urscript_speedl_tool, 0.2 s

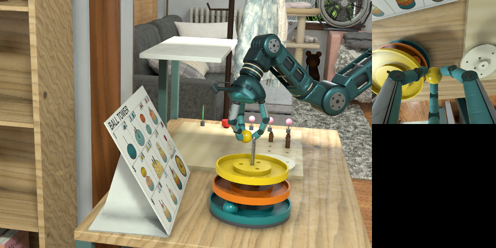R 177 414 1413, 3 100 -1, 74 -2 67, 31, tips 0 -23 152, 21 12 152, -21 12 152. Base. Camera 585, 1 27 96, 100 -3 0

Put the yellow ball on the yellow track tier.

speedl(in_tool([-0.092, -0.146, 0.011, -0.01, 0.06, -0.31]), a=5)
rq_move(227)
set_thumb([0.000, 0.000, 0.000])
set_index([0.000, 0.000, 0.000])
set_middle([0.000, 0.000, 0.000])
set_base([0.000, 0.000, 0.00])
